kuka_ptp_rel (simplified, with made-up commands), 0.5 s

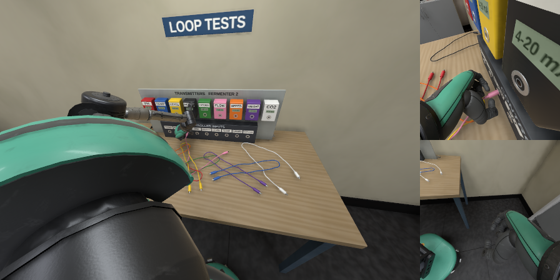R joints -14 48 42 108 84 -95 -4, 343 -433 178, -23 39 -89, 97 17 -17, 12, tips 17 28 106, 18 66 108, 6 43 74, -10 40 66, -21 39 60. L joints 59 88 -86 82 50 -63 155, 377 702 48, 45 19 -88, 62 -77 15, 10, tips 18 -29 106, 17 -65 108, 6 -44 73, -10 -41 63, -22 -40 56. Torso joints 293. Base. Head 52 37. Camera 88 69 559, 45 63 -64, 78 -62 -6

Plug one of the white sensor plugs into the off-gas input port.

R: PTP_REL {A1 0.06, A2 0.07, A3 -0.12, A4 0.03, A5 -0.03, A6 0.04, A7 0.11}
R: GRIP(12.1)
L: PTP_REL {A1 0.33, A2 7.17, A3 2.70, A4 17.47, A5 -5.81, A6 0.02, A7 -4.68}
L: GRIP(12.5)
L: SET_thumb({thumb_x -1.0, thumb_y 1.5, thumb_z -0.2})
L: SET_middle({middle_x 0.0, middle_y 0.2, middle_z 1.2})
L: SET_ring({ring_x 0.0, ring_y 0.0, ring_z 1.1})
L: SET_little({little_x 0.7, little_y 0.5, little_z 1.9})
